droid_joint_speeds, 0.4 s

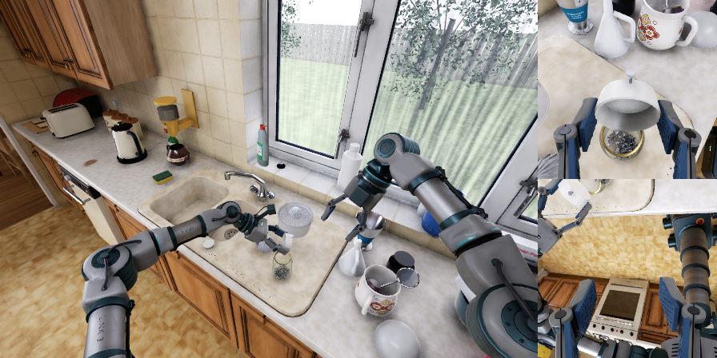R joints 119 1 -104 38 144 -100 61, 543 40 384, -23 36 -90, -35 -90 -27, 63. L joints 92 53 -96 83 -46 47 -58, 611 196 180, 29 -75 -59, -93 -36 0, 58. Torso joints 424. Base. Camera 78 37 831, 76 30 -58, 37 -93 0

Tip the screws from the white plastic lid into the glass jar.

[-0.39, 0.26, 0.47, 0.26, -0.10, 0.30, 0.48, 0.48, 0.04, 0.04, 0.01, 0.02, 0.00, 0.04, 0.02, 0.50, 0.002, 0.000, 0.000, 0.000]
